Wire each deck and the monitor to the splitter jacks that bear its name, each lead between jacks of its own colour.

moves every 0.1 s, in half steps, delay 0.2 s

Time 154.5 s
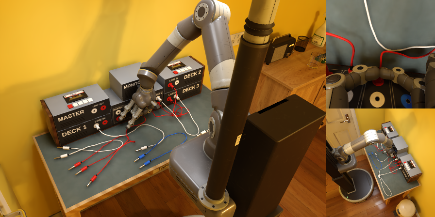C539 R484735527489598513421500439000t500487657i530604673m500506658r470609669e546589489

R498502499t500501499i500506496m500499498r500501500
R499502497t500495501i500512492m500508501r500513491
R500502496t500490502i500518486m500514502r500515489
R502500494t500490502m500513502
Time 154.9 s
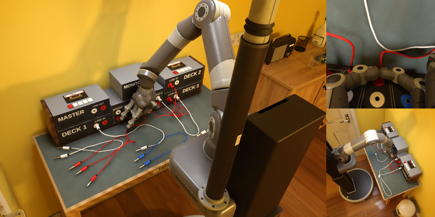C539 R484735527489598514421500439000t500487657i530606672m500507658r470607671e546589489

R504488495i500511491r500508494
R506476490500498500500t500497500i500509492r500506495
R509470478500488500500i500505496
R509470467498478499500i500505496r500505496
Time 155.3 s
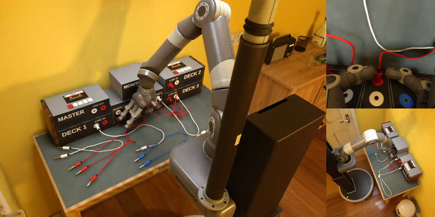C539 R485733525489598513421500438019t500478658i530620661m500520660r470617664e547587488

R509480456494464498500i500504496
R509494445493450497500i500502498e542506509
R509504435492438494500i500502498r500505496e538512513
R508506428492432493500i500504497r500504496e528512511
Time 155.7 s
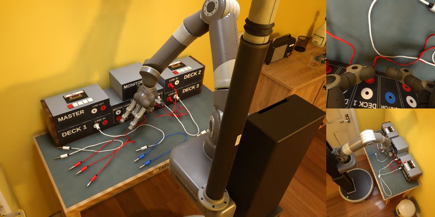C539 R487728515487599507441499419020t500477658i530622659m500520660r470621661e554584486

R507506425492430493500
R508506423494430493500i500502498r500504497
R509506426495432491500r500505496
R509506426496432490500r500504497
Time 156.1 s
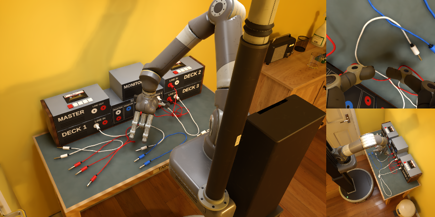C539 R488729501491600498484497401020t500477658i530625657m500520660r470621660e558586488

R506504433497438492500r500501499
R506504444499448493500
R505504457499460493500
R501502470500474496500
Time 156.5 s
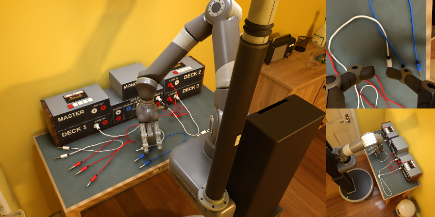C539 R491730484501600494537494407020t500477658i530625657m500520660r470625657e554586488

R502500484499488497500
hold
R500500500500500500500
hold
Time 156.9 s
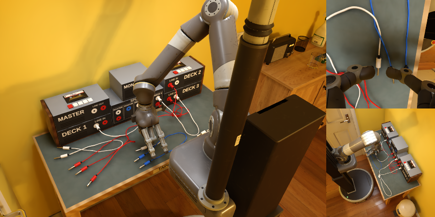C539 R491731480504600494548493413020t500477658i530625657m500520660r470625657e552586487

R500502500
R500516500
R498532499
R498544499500502500500e484530524
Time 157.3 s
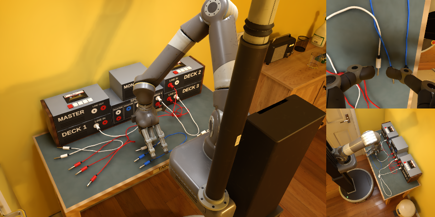C539 R491732480504600494548493413020t500477658i530625657m500520660r470625657e551587488

R498548499e481534525
R500544500e479528520
R500534500
R500524500
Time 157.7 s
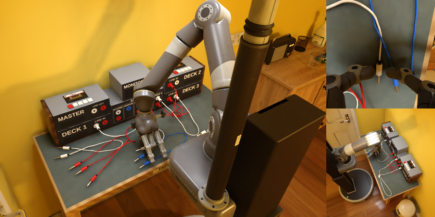C539 R491742480504600494548493412020t500477658i530625657m500520660r470625657e546594493

R502516501
hold
hold
hold
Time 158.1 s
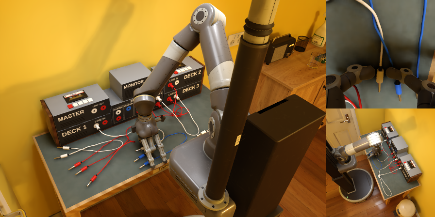C539 R491746480504600494547493412020t500477658i530625657m500520660r470625657e544596494

hold
Rt500504500m500496500
Rt500505500m500495500
Rm500495500
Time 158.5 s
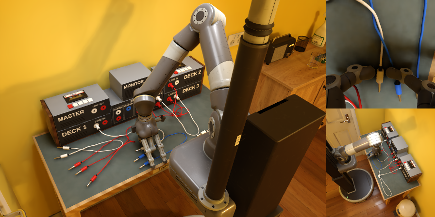C539 R491746480504600494548493412020t500477658i530625657m500520660r470625657e544596494

Rt500504500m500495500
Rt500503500m500495500
Rt500503500m500498500
Rt500505497i500497503m500489494r500497503
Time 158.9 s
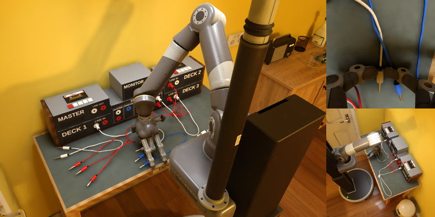C539 R491746480504600494548493412009t500482658i530625657m500515661r470625657e544596494

R500502500t500512492i500493506m500479486r500493506
Rt500518488i500493506m500471479r500493506
R500496500i500492506m500472481r500492506
R500492500i500492506r500492506
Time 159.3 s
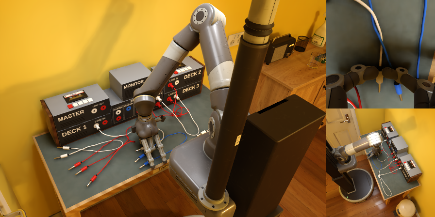C539 R491746480504600494548493412005t500484657i530620661m500512659r470620661e544596494

R500484500i500492506r500492506
R500474500500502500500i500492505r500492505
R500462504499508502500i500492505r500492505
R500456511500514500500i500492505r500492505
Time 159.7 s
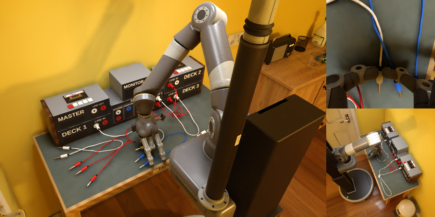C539 R491743480503600494547493412005t500484657i530612667m500512660r470612667e545595493

R499458523500526500500i500492505r500492505
R498466536500540500500i500492504r500492504
R500474548500550500500
R500478552500556500500
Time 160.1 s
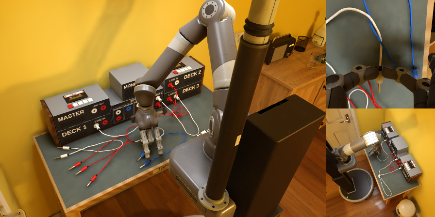C539 R490734485502600494528493404005t500484657i530601674m500512660r470601674e552588489

R500478554500560500500i500496501r500496501
R500478554500560500500
R501480555502560501500e515494495
R500480554502560501500
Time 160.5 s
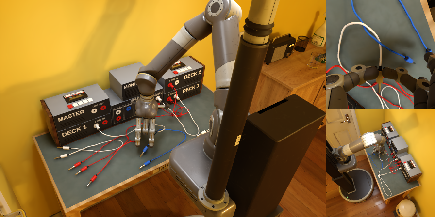C539 R490729496499600493484493402005t500484657i530595676m500512660r470595676e556586487

R500478554500560500500
R500478554501560498500
R500480554503558499500
R498482553503556499500
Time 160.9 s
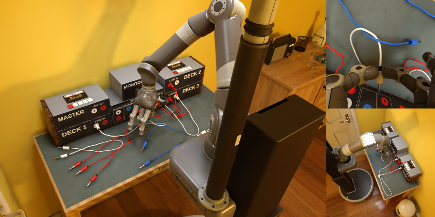C539 R490724508496600495440494420005t500484657i530595676m500512660r470595676e557584486

R494494545500542500500
R490510535500526500500
R490518524500514500500
R492518514
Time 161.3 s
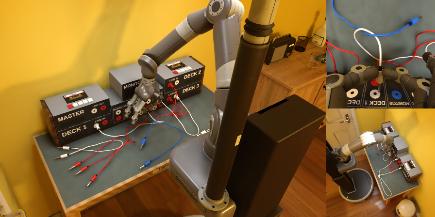C539 R489723519495600497418494444005t500484657i530595676m500512660r470595676e555585487

R495510507
hold
hold
hold
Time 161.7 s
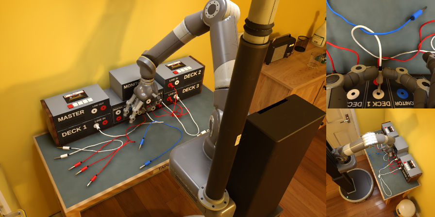C539 R488725521495600497416494446005t500484657i530595676m500512660r470595676e554588489

hold
R499502502
R498504506
R497506507499500497500
R496504509
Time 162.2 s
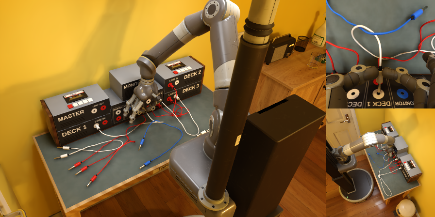C539 R488726521495600497416494445005t500484657i530595676m500512660r470595676e554588489

R494500510
R494500508503500503500
R494500508507502505500
R495500507510502506500
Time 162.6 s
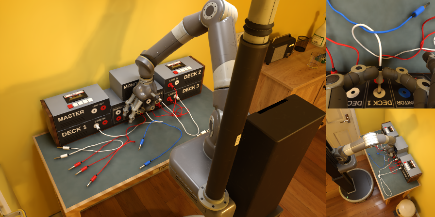C539 R487726523496600497416495445005t500484657i530595676m500512660r470595676e553589490

R495500507512500507500
R495498507508500506500
R495498507
R494498508502498501500
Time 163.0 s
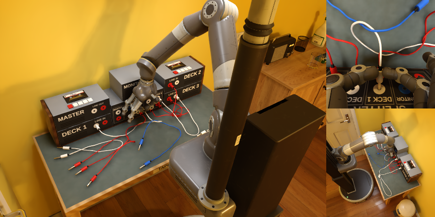C539 R485727525491600504416495446005t500484657i530595676m500512660r470595676e552587488

R494498508502494501500
R496498509
R498498506
hold
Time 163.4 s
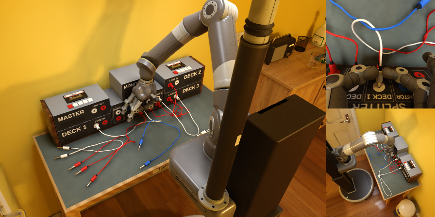C539 R485727526491599504418495444005t500484657i530595676m500512660r470595676e552588489

hold
hold
R498498504501498503500t500512493m500479487
R498496504503496503500t500504498m500493497
R499496502505496504500t500499500m500501500
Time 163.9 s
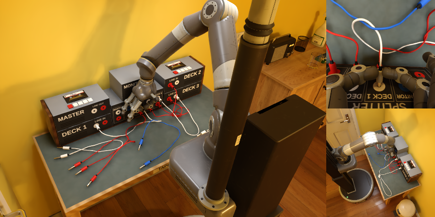C539 R485727526491599505418495444005t500484657i530595676m500512660r470595676e553588489

R499498502507496505500t500498500m500502500
R499500502508494506500t500496499m500503499
R501500498508494506500t500495500i500502499m500505500r500502499
R506500492505496504500t500495500i500514493m500506500r500514493e509492495
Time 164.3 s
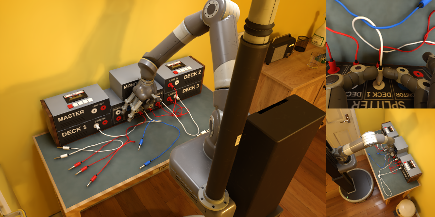C539 R484726526488599507419494441008t500483658i530595676m500514661r470595676e553587488

R508500486t500497500i500517491m500504500r500517491e509494495
R511500483i500521488r500521488e505492493
R511500485i500515490r500515490
R506500492t500500501i500513490r500513490
